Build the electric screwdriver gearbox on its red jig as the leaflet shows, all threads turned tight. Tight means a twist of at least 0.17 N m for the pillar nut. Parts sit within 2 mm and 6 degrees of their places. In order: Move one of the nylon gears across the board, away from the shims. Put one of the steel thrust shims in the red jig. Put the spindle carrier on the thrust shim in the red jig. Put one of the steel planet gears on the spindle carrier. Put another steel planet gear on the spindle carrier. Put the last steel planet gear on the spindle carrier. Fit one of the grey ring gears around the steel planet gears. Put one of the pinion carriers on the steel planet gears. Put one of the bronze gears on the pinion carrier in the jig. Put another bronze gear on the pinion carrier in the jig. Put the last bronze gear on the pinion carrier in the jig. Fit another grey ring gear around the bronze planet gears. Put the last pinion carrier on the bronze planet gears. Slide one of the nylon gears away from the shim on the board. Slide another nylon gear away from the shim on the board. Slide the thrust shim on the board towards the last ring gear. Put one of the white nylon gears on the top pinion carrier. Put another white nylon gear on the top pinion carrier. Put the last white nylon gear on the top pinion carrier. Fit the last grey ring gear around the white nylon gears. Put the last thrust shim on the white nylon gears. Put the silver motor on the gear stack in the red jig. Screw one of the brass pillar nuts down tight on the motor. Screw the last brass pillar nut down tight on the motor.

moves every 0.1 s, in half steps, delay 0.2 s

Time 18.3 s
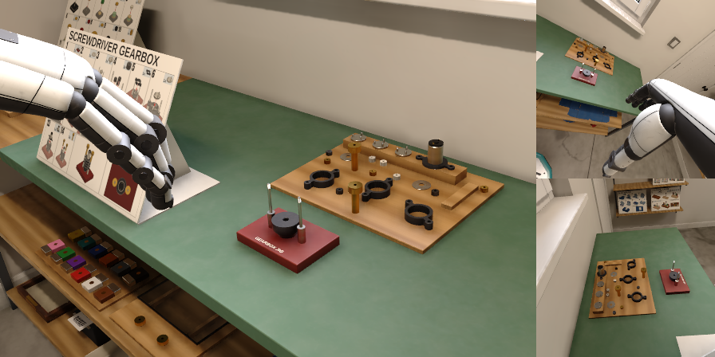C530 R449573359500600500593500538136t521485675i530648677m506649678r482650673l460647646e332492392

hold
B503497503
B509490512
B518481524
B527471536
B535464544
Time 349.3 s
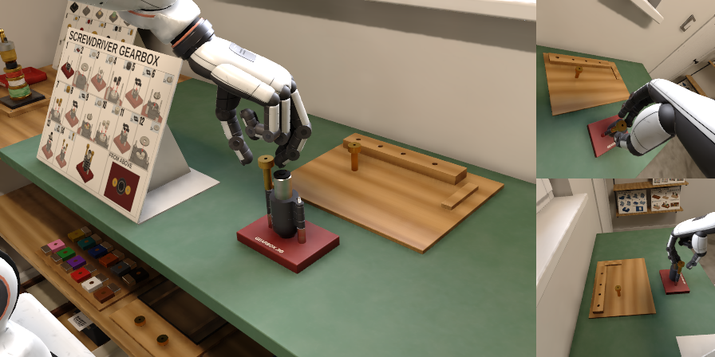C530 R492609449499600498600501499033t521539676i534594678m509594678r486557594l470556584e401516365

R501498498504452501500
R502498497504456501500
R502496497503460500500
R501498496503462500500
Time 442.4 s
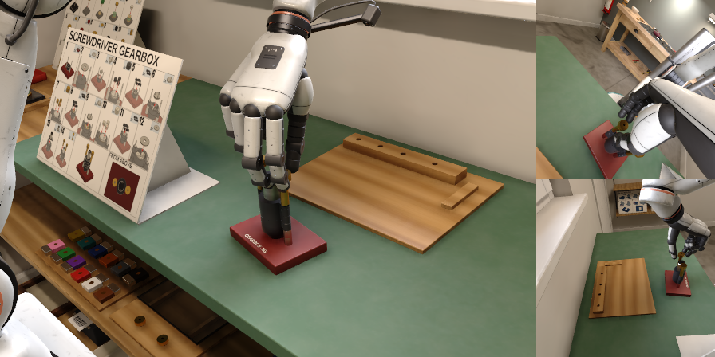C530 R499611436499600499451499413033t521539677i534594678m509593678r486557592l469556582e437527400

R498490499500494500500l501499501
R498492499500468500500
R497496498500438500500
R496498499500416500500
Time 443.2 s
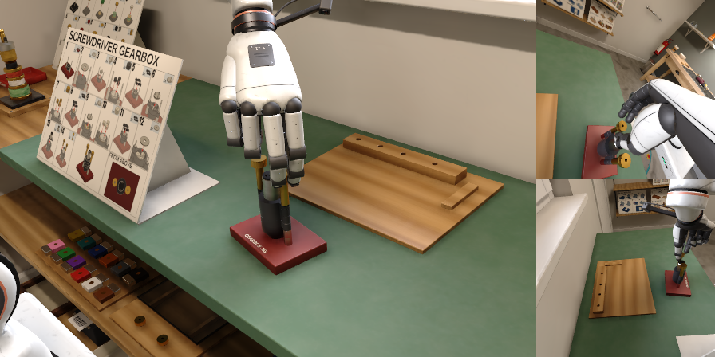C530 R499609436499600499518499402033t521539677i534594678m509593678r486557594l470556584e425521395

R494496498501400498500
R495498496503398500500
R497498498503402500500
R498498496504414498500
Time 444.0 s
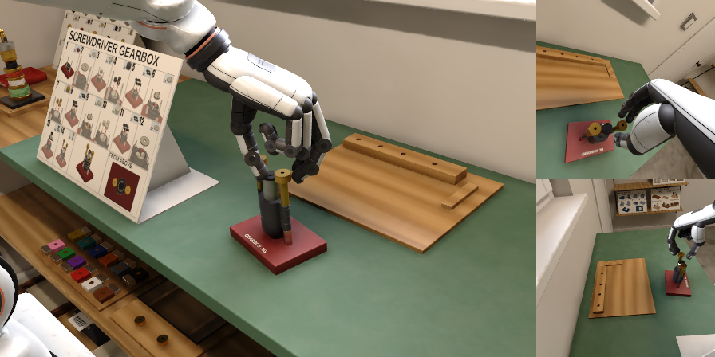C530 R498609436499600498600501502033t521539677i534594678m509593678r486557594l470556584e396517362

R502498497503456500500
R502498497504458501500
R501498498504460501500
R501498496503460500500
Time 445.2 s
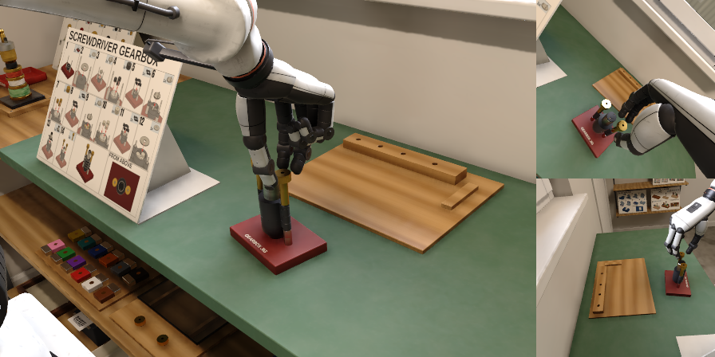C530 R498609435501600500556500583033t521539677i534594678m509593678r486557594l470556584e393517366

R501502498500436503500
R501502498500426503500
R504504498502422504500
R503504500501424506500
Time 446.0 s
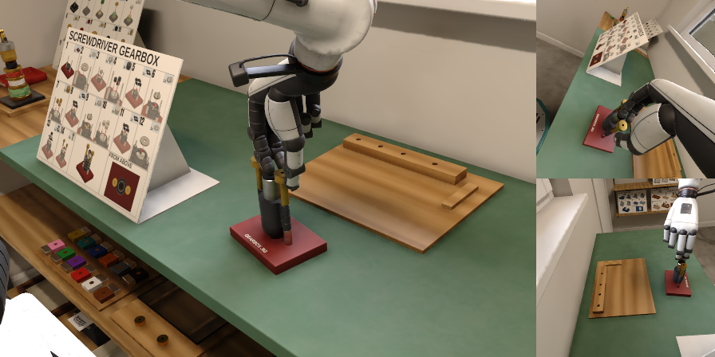C530 R499610435501600502459499591033t521539677i534594678m509593678r486557594l470556584e422517376

hold
hold
R498500499
R498502499t501504500i500497500m500496500
Rt501506500i500495500m500494500
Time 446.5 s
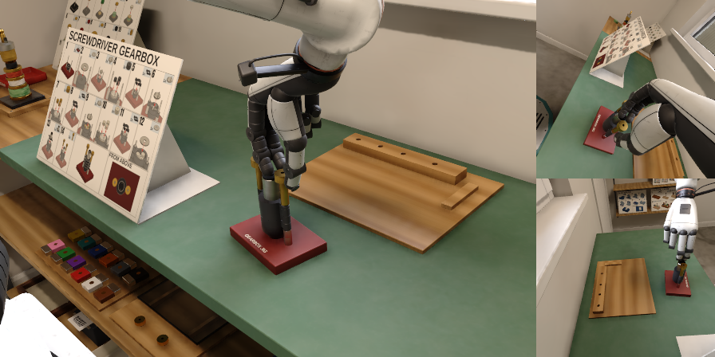C530 R499610435499600501457499590033t521539677i534594678m509593678r486557594l470556584e424518377

Rt500506500i500495500m500494500
Rt500505500i500495500m500494500
Rt500505500i500495500m500494500
Rt500505500i500495500m500499499
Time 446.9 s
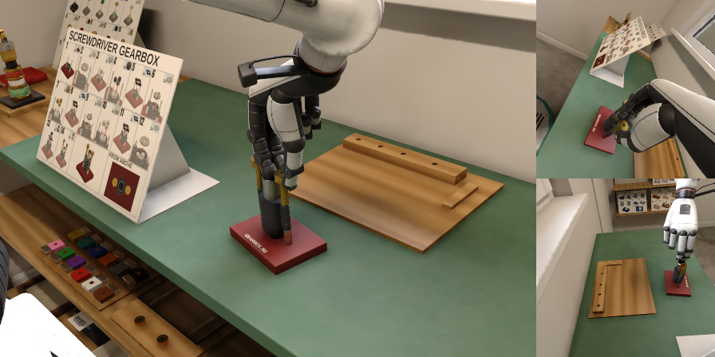C530 R499611435499600501457499590022t521545677i534589678m509587678r486557594l470556584e424518377

Rt500500499i500494500
Rt500503499i500499500m499496499
Rt500508498i499498499m499493499r500500498l500500499
Rt501512497i499496498m500492498r500500496l501500496
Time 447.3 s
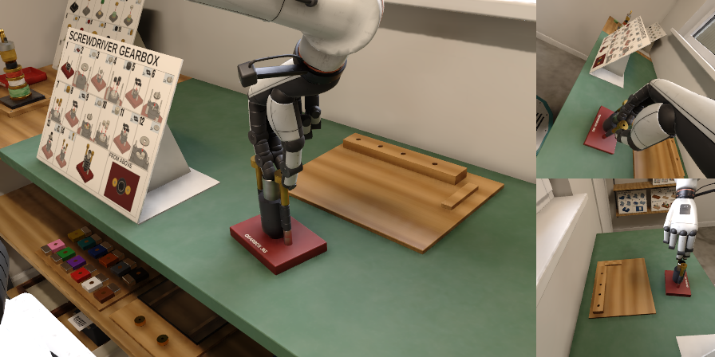C530 R499610435499600501457499590018t521546677i534584679m509587678r486557594l470556584e424518377

R500500497498504499500i499496498r500500496
R500500497498530499500r500500496l501501496
R498500499500558500500t501511497i499495499m499493497r500500496l501501496
R497498498501574498500t501512497m499492497r500500496
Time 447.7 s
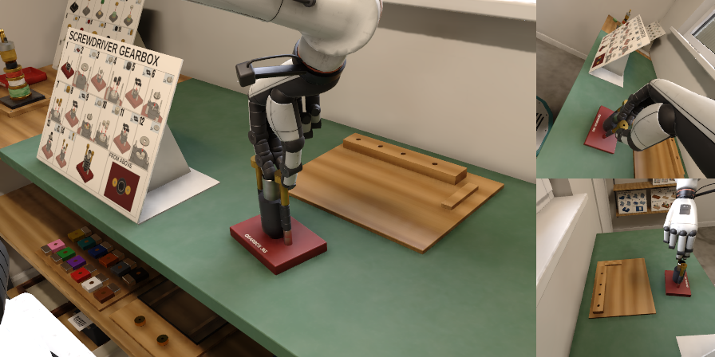C530 R499611435499600500461499592015t521548677i534584678m509585679r486557590l470556581e424518377

R497498498500580497500t501514496i498494498r500501496l500501497
R497498498500578497500r499501496l500501497
R498498499500570497500r499501496l500501497
R498498499500564497500i499494498r499501496l500501497
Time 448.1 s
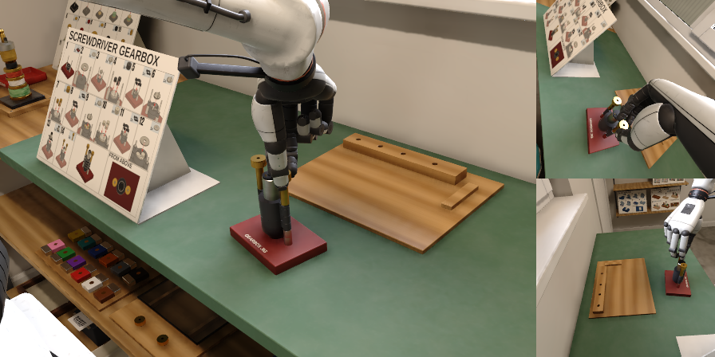C530 R499611435498600501515500599015t522548677i534584678m509585679r486557585l470557576e409516372

R498498499500556497500
R498500499498550496500r500502498l500501498
R498500499498546496500
R498500499500542497500
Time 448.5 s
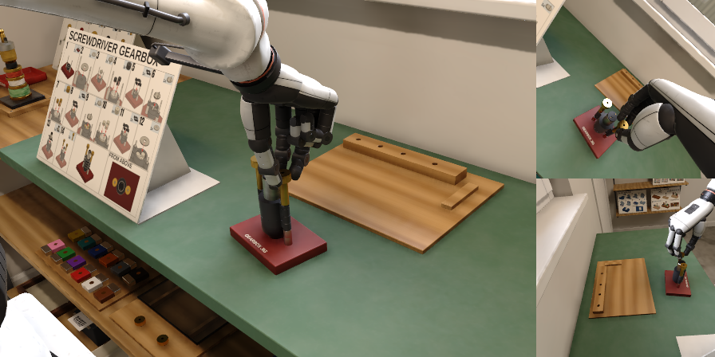C530 R499611435499600501557500582015t522548677i534584678m509585679r486558581l469559573e395516367

R498500499500540497500t500513496r499502499
R498500499498538499500
R498500499498538499500
R500500500498540499500
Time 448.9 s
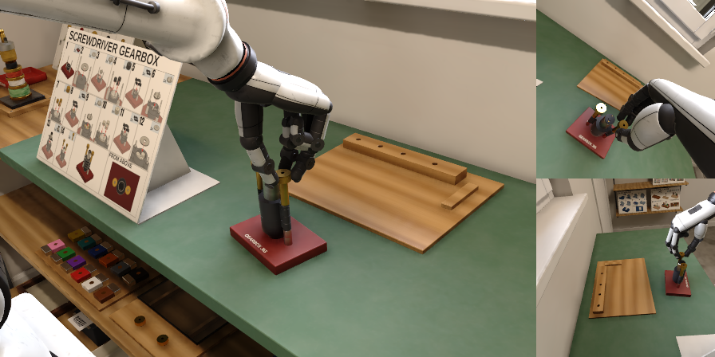C530 R498611435500600501580499560015t522549677i534584678m509585679r486561580l469559572e389518363

R499500502498540499500
R499500502497542500500
R500500500497546500500
R500500500497552500500
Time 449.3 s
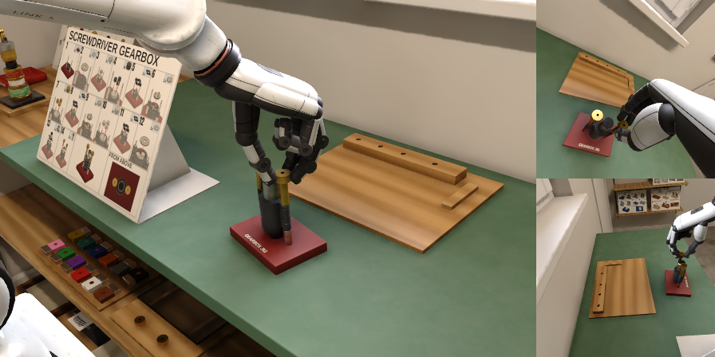C530 R498611436500600501593499537015t521548677i534584678m509585679r485561579l469559572e389518360

R500500500498562499500
R500498500497572500500
R500498500497584500500
R502498501496594502500
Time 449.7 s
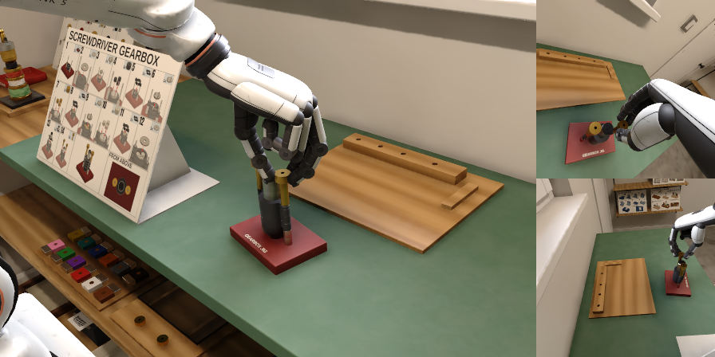C530 R498610436501600501600499491015t521548677i534584678m509585679r485561579l469559572e395517361

R502498501496600502500
R502498501496602502500
R502498501498600503500
R503500500498600503500
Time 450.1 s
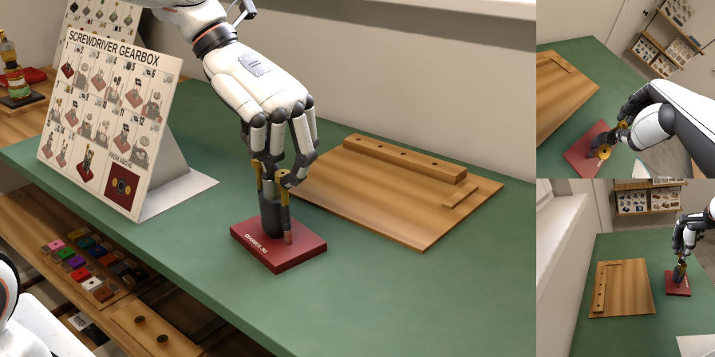C530 R499610436502600500569499428015t521548677i534584678m509585679r485561579l469559572e409516376

R501500498498602503500
R501500498499602504500
R501500498500594503500
R501500498500582503500
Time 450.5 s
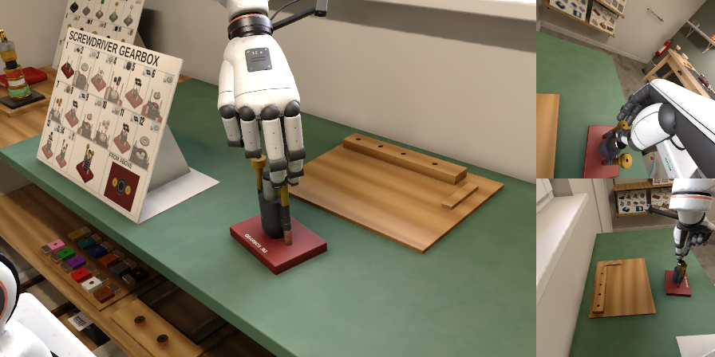C530 R499610436501600499500499400015t521548677i534584678m509585679r485561579l469559572e425521394

R500500500500554503500
R498500499502524504500
R498500499m500491496
R498500499502500501500
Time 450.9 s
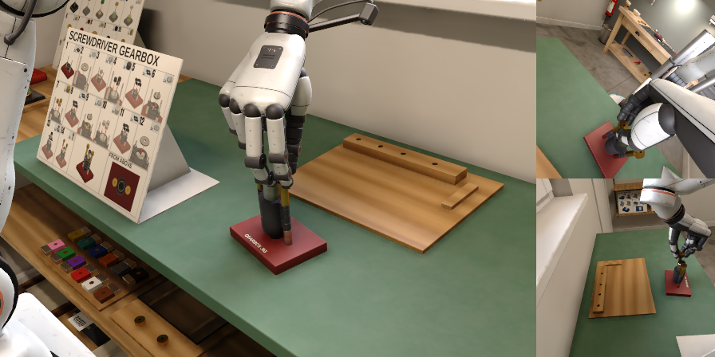C530 R499611436500600498453498412015t521548677i534584678m509585679r485561579l469559572e436527400

hold
Rt501512496
Rt500506498i499497499m500496498
Rt499500500i500501500m500501500
Rt500499500
Rt500499500i500502500m500502500
Rt500498500i500502500m500502500
Rt500497500i500503500m500503500
Rt500493500i500508500m500507500r500500504l500499502
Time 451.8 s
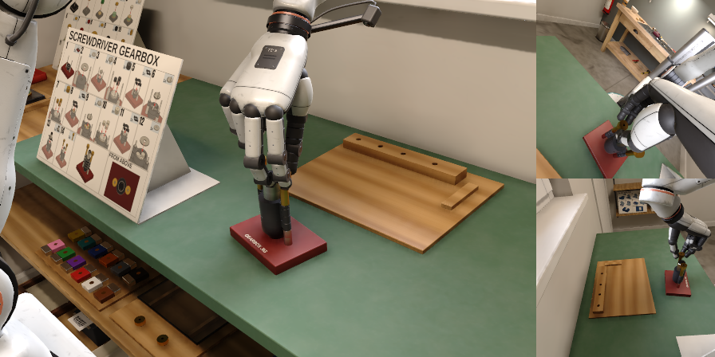C530 R499611436499600499451499413019t521546677i534586678m509587679r485561579l469559572e437527400

Ri500506500m500506499r500499506l501497507
Rt501496500m500503499r500497510l501498505
Rr501498506l501498508
R498496499r500500503
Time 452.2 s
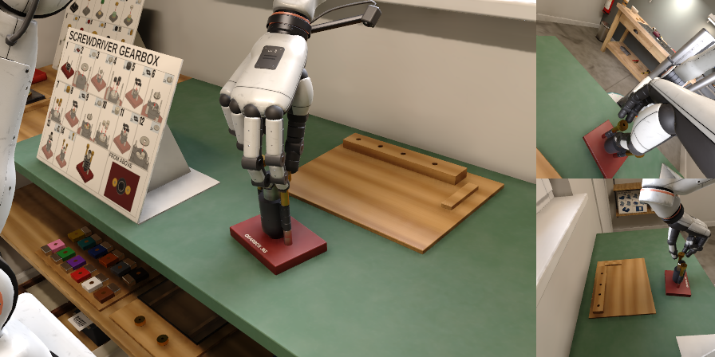C530 R499611436499600499451499413033t521540677i534593678m509594678r485560585l469557576e437527400

R498494499r500500503l501499506
R500492497l501500503
R500490497
R498492499500482500500r500499502
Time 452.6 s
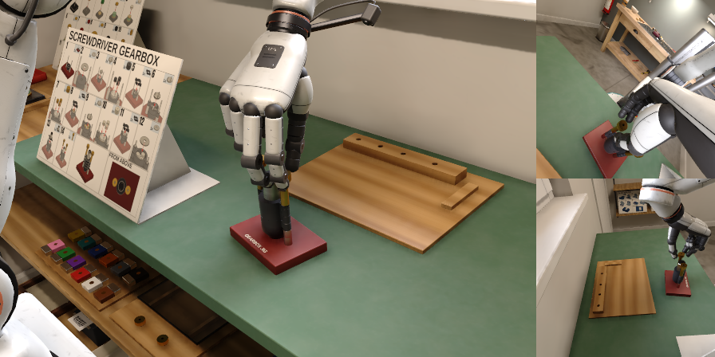C530 R499610436499600499451499413033t521539677i534593678m509594678r486559591l470555584e437527400

R498496499500452500500
R498496499500424500500
R497496500501410498500
R496496499501400498500
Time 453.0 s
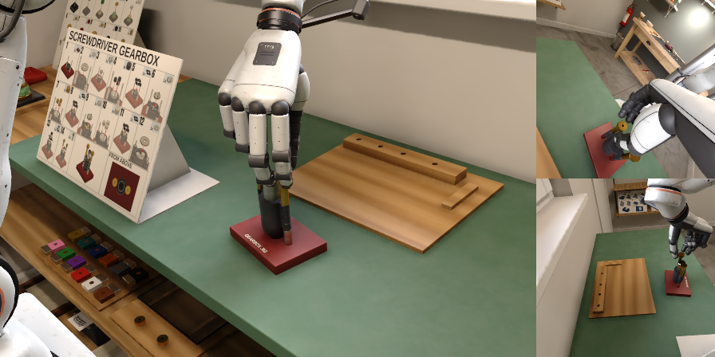C530 R499609436499600499473499404033t521539677i534593678m509594678r486557593l470555585e434525399

R494496498501400498500
R497496498501400498500
R497496498501400498500
R495496496501400498500
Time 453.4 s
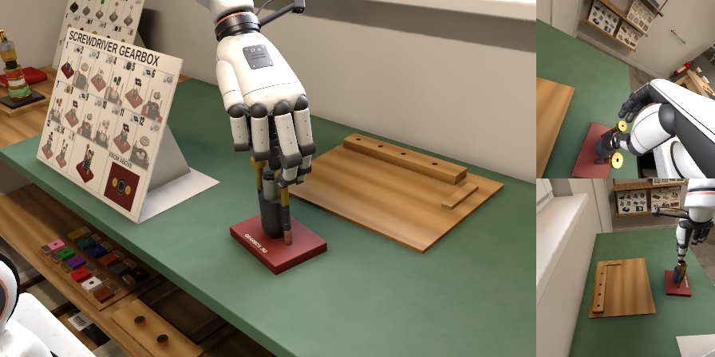C530 R499609436499600499545499411033t521539677i534593678m509594678r486557593l470555585e419519389

R495498496503398500500
R495498496503404500500
R498498496504420498500
R498498496504426498500
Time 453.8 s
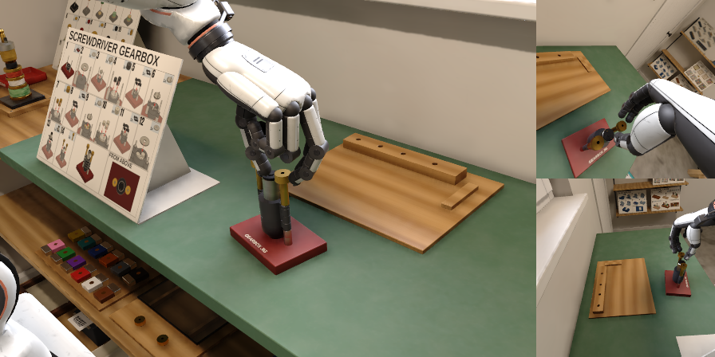C530 R498609436499600499594501466033t521539677i534593678m509594678r486557593l470555585e404516370

R500498497504438498500
R500496497504450498500
R501498496504456498500
R502498497503458500500
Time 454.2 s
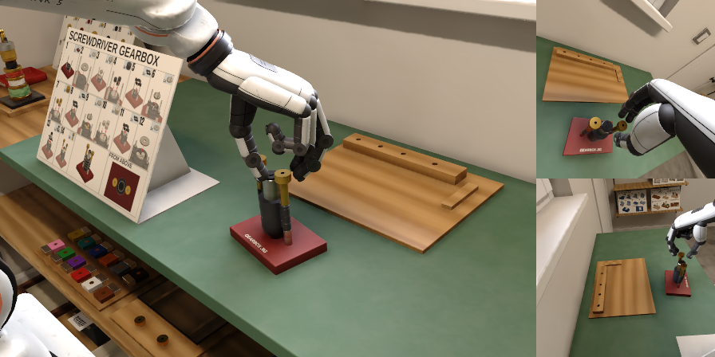C530 R498609436500600499598500518033t521539677i534593678m509594678r486557593l470555585e393517360

R502498497503458500500
R502498497503460500500
R501498496504460501500
R501500498503460502500
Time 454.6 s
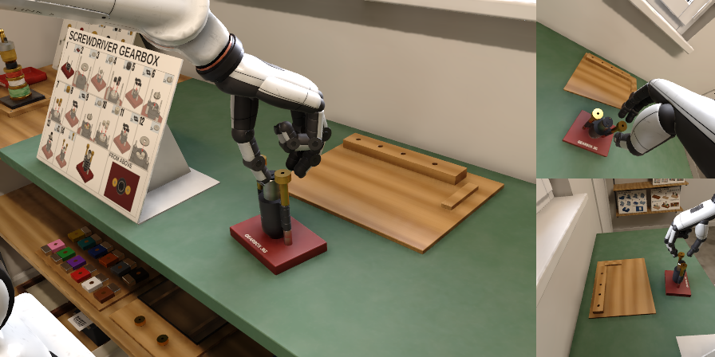C530 R498609436500600499589500545033t521539677i534593678m509594678r486557593l470555585e389518360

R501500498502460501500
R501500498502460501500
R501498498504460501500
R501500498503454502500
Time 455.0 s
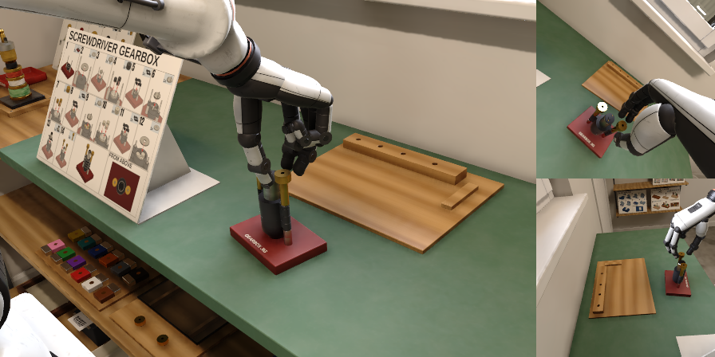C530 R498609435501600499571500570033t521539677i534593678m509594678r486557593l470555585e390517363

R501498498502448501500
R501500498502444501500
R502502497502440501500
R504502498500432503500
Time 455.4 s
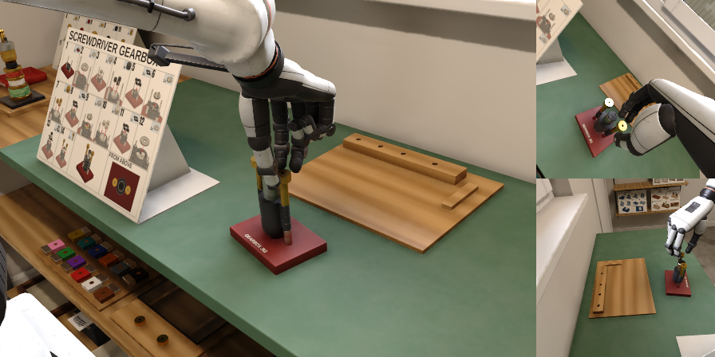C530 R498609435501600500543500590033t521539677i534593678m509594678r486557593l470555585e396516368

R503502500502422504500
R503504500502422504500
R503504500499428504500
R500502500499452504500
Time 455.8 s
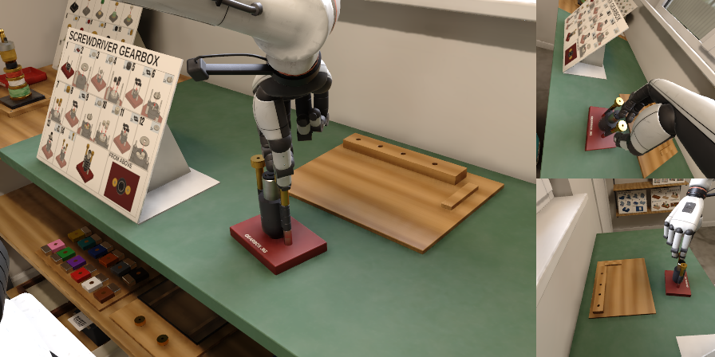C530 R499609435501600501485499599033t521539677i534593678m509594678r486557593l470555585e411516373

R500500500499480504500
hold
hold
R498502499
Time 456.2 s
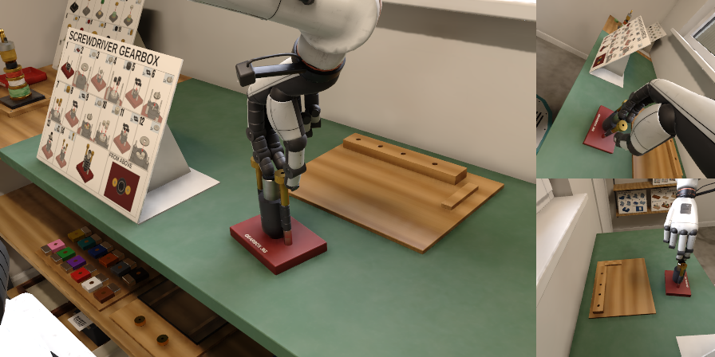C530 R499610435500600501457499590033t521539677i534593678m509594678r486557593l470555585e424518377

R498504499500500500500t500503500i500497500m500497500
Rt500505500i500495500m500495500
Rt500505500i500495500m500495500
Rt500504500i500495500m500495500
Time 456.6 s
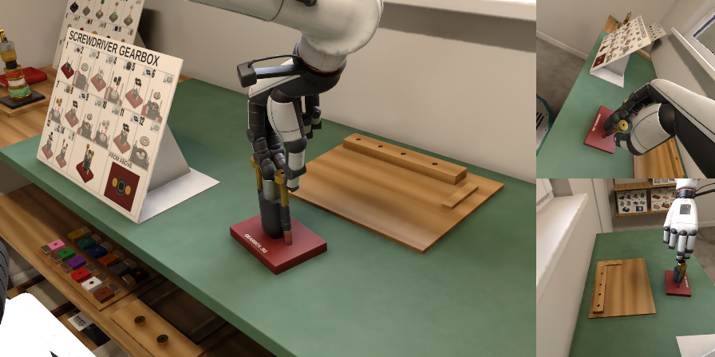C530 R499611435499600501457499590030t522540677i534592678m509592678r486557593l470555585e424518377

Rt500504500i500495500m500495500
Rt500504500i500495500m500495500
Rt500504500i500494500m499500500
Rt500502499i499498499m499498499
